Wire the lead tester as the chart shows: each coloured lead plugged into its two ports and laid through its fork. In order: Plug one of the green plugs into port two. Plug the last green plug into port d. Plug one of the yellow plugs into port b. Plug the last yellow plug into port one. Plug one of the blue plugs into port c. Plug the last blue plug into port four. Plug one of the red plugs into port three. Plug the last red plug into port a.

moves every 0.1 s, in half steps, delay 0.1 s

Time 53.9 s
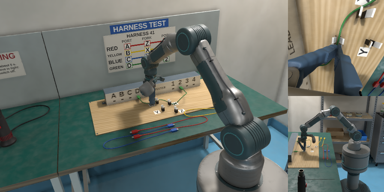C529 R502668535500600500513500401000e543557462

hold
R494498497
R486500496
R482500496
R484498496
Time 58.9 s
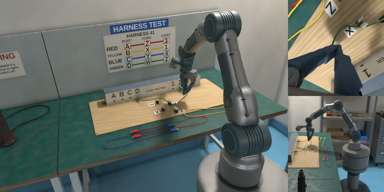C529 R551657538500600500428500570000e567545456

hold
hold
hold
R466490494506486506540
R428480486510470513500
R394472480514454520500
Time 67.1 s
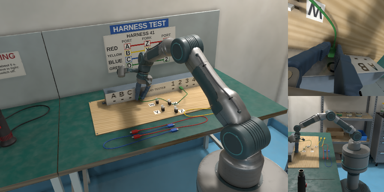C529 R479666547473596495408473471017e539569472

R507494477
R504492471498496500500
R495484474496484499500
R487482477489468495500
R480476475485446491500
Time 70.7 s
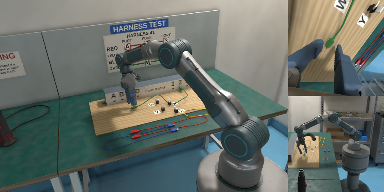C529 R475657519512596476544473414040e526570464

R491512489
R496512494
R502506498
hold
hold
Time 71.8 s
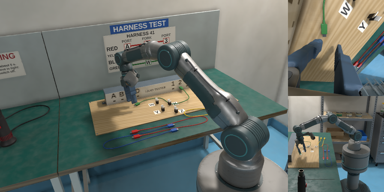C529 R477658524515596477553473420040e525572465

R530494551502472500500
R525496538500480500500
R516500522500488500500
R507506509
hold
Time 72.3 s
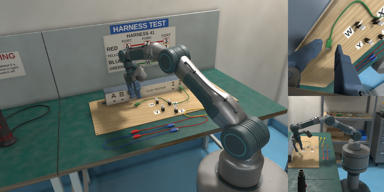C529 R483658535518596480568473432040e526579471

hold
hold
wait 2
R500522500507500505483
R499544502512500509500
R503548499510500508500
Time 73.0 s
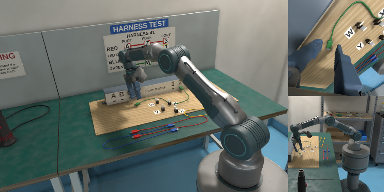C529 R482660535518597482568475431040e526578471

R505536498506500507500
R505524498
R504514497
hold
hold
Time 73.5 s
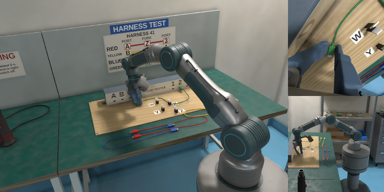C529 R483669535513598487569481430023e527576470

R503498499500500500490
hold
hold
hold
R503494499
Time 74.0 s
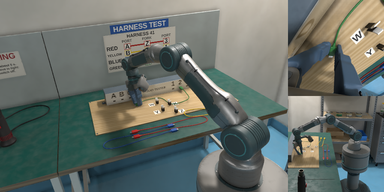C529 R483669535513598487569481430017e527576470

R503480499
R504464497
R502458496
R501466498
hold
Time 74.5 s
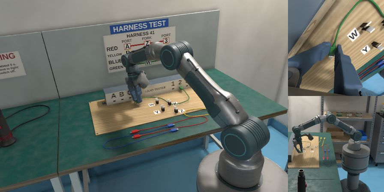C529 R483663535513598487569481430017e528574469

R503492499
hold
hold
R489478487505510491500
R475460475509520482500
R467452464511526477500
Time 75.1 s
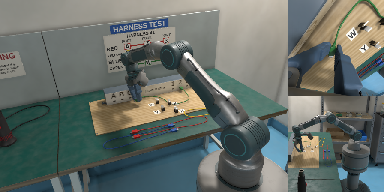C529 R482661534515598487567480428017e527574468

R470458458508528477500
R476468456503526482500
R482478454500524487500
R488486459500522494500
R493492466499518496500
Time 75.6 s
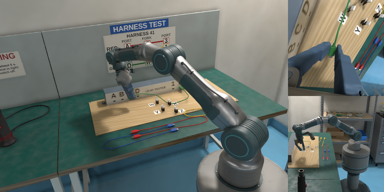C529 R474652524529595488544475414017e519576463

R500496480
hold
R502496498
hold
hold
hold
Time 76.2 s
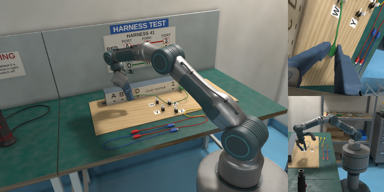C529 R473651520530594485537474411017e519575462

R499514494494502513500
R495530491489502525500
R495538489486500533500
R495538491485500533500
R497536492486500531500
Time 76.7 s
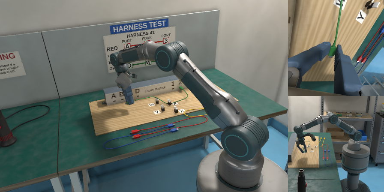C529 R472658518514596477541474413017e522572463

R498534496487502529500
R500528496488502526500
R502522496491500522500
R502512498495500512500
hold
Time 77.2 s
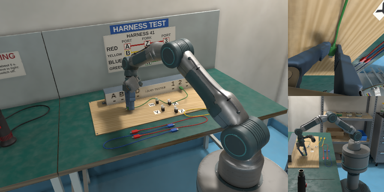C529 R471666517492594467547474415017e528571467

hold
hold
R504498487501494496500
R506500475504486489500
R506502469508484487500
R506502469509484487500
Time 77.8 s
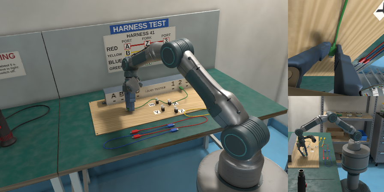C529 R471666515496595468549474417017e528570466

R506500474508486488500
R505500478507488488500
R503498486503492492500
hold
hold
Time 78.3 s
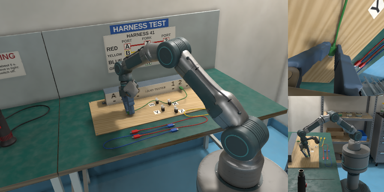C529 R472667509509596474556474421017e524568460

R513496494490492497500
R524494487483484491500
R530494486478480487500
R532494485477480486500
R527496486481482488500
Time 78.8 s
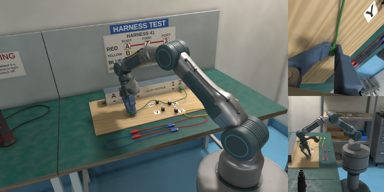C529 R475667507517592466561463430017e523572463

R523496489485486489500
R514496493
hold
R504496498
hold
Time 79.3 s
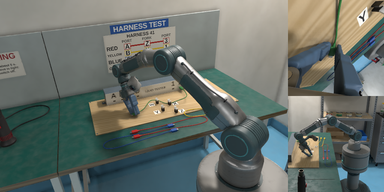C529 R479667505527587458565451441017e521577465

hold
R488498516500518504500
R473496534498536508500
R467498547498552510500
R467498550499560512500
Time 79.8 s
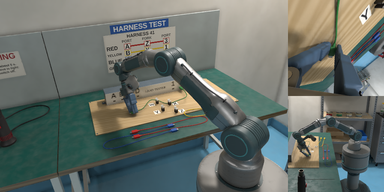C529 R476666510518587454556452432017e521580468

R473496553502568510500
R480494558503574509500
R486494558506582508500
R496494558506588506500
R505492553508590500500
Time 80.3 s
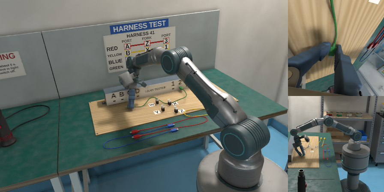C529 R470666524482588456505456410017e529582476

R513494547508590496500
R520494540510588492500
R527494538507584488500
R530494532502576486500
R530494528499566484500
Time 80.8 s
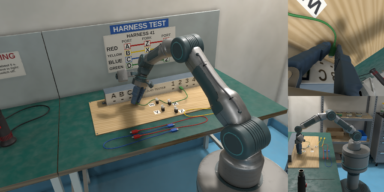C529 R474665536465592483438463431017e539568471

R528496524496554482500
R526494521492546482500
R522498518492536486500
R517496515494526490500
R507496514
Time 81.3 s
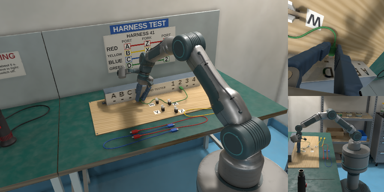C529 R481665542473596491410471466017e540566470

R501496514500504498500
R499498508500502500500
hold
hold
hold
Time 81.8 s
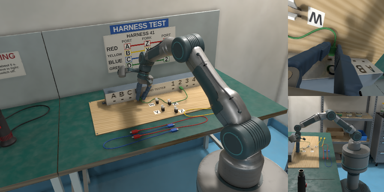C529 R481665544474596491409472471017e540568472

hold
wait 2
R505486487500480500500
R510474477500458500500
R518464469500438498500
R527464465500426498500
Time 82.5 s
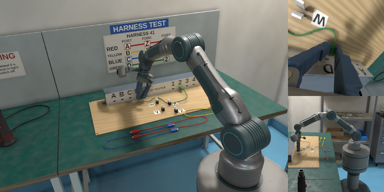C529 R482662541476596487416473453017e540567471

R538472468500418498500
R545480470498416499500
R551486474498416499500
R551488477498420499500
R546494481499426499500
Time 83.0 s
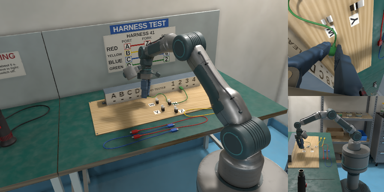C529 R492657534491596475470474409017e541565470

R540504486499434498500
R534510491499446498500
R528510494499458498500
R520510495499470498500
R512512497501482498500
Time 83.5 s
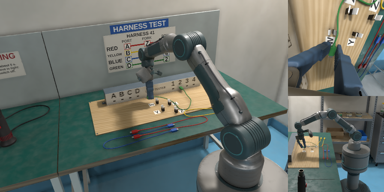C529 R500658531504596473517473405017e541565469

R506508499502492500500
hold
hold
hold
hold
R501510504494492515500
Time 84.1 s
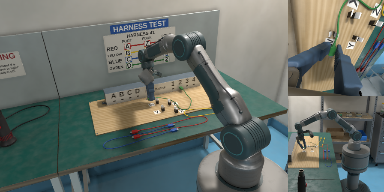C529 R501660531506596474522473406017e540565469

R499524506491486532500
R498534502489490541500
R495530495490496539500
R484518488492500525500
R476504485
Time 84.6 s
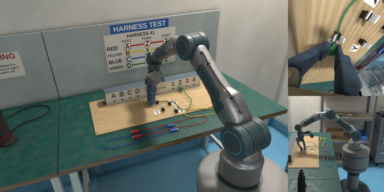C529 R500666532485593467535474410017e545567473

R478498490
hold
hold
hold
hold
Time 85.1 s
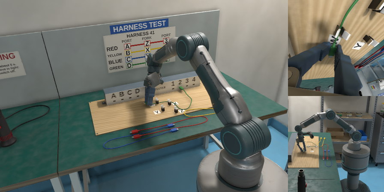C529 R497667530481592466536474410017e545567474

R494496496500520500500
R486496498500544500500
R479496497502566499500
R474496500502578499500
R471496503500584497500
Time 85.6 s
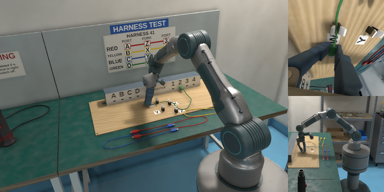C529 R494667530474592472510474404017e546563471

R470496508498586496500
R471494516496584492500
R473492522492584489500
R475492527489580490500
R476492529488574491500
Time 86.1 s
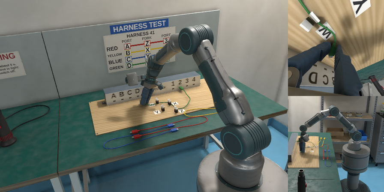C529 R486667533467594493440473425017e545558464

R480492528483560490500
R485490528480544489500
R491494524482528493500
R495494520488518497500
R495494514494508498500
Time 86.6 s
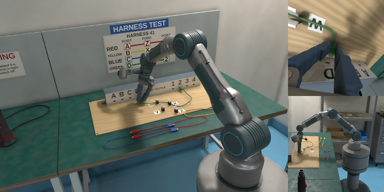C529 R482665541473596493410473466017e541564469

R497496512
hold
R500498502
hold
hold
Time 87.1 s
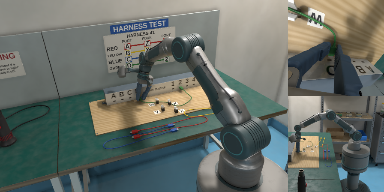C529 R481665544474596491409472470017e540567471

hold
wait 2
R500498502500502500500
R499498508
R497498510
R497496510
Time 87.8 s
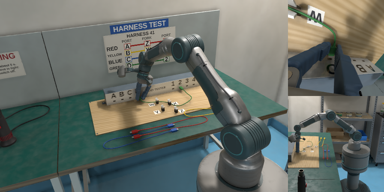C529 R480665545474596491408473471017e539568472

R497496510
R497498512
R497498514
R496498517502500500500
hold
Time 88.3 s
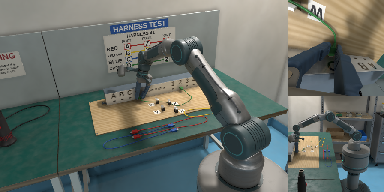C529 R479665547474596491408473471017e539571474

R497498510
hold
hold
R500498500
R502498498
R502498496
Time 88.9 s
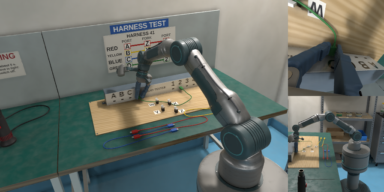C529 R479665548474596492408473471017e538572474

hold
hold
R502498498500500500510
R502498498500500500505
hold
hold
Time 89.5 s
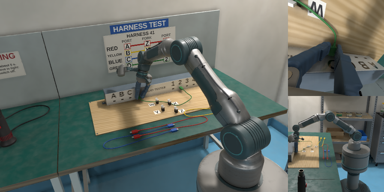C529 R479665548474596492408473470021e538571474

R502496498
hold
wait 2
R503476492
R510454483500502500500
R537444470500510500500
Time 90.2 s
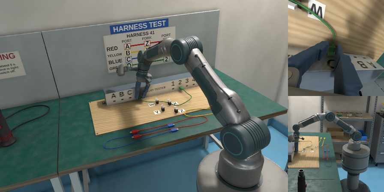C529 R479662547474596492408473471022e539570473

R571454465500522500518
R603470467500534500500
R621486472500544500500
R628496476498548500500
R629498476497548499500
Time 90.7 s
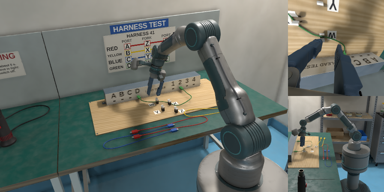C529 R502655539472596500404472497040e551553462

R631498477499546498500
R630496477501546497500
R630496477501546497500
R629496478499548498500
R631498480499548499500
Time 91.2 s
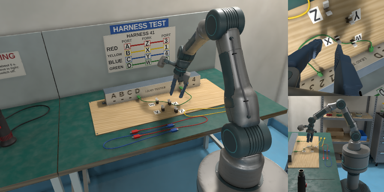C529 R535654533474596511411472536040e567541450

R630498478500546497500
R631498480500546497500
R631496477499548497500
R632496479499548497500
R631498479499548497500
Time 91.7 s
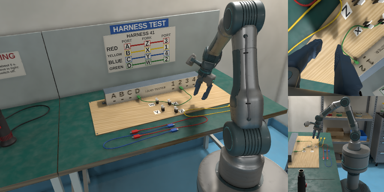C529 R568654528480596520434472570040e578536439

R632498479499546498500
R631498479499546496500
R618504479499542496500
R599514481498536498500
R576518487500528498500
